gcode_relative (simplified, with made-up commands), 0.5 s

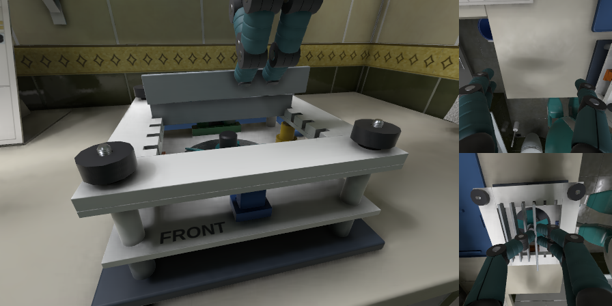R 356 -58 880, 0 -1 -100, -100 -9 0, 0, tips 0 -8 145, 12 8 146, -12 8 146. L 382 269 904, 0 0 -100, 0 -100 0, 126, tips 0 75 145, 12 -74 147, -12 -74 147. Base. Head -8 29. Camera 181 -12 898, 86 -12 -49, -14 -99 0

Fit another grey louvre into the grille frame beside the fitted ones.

T1 G91 G1 X-1.0 Y-2.1 Z-17.9 A0.8 B-1.1 C0.0 S0.0
